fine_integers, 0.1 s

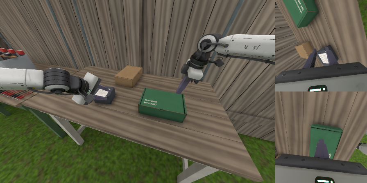R 567 -226 148, 14 11 -98, -96 26 -11, 0. L 553 188 132, 62 -24 -74, -60 46 -65, 40. Base. Camera 156 2 473, 78 1 -62, 2 -100 0
56688,-22576,14818,-18130,23439,13,0,55284,18753,13198,-12157,22578,-7454,3992,0,0,0

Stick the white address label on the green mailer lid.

56701,-22575,14824,-18130,23444,-2,50,54165,22404,12206,-14286,19602,-7011,3992,-3,6,1
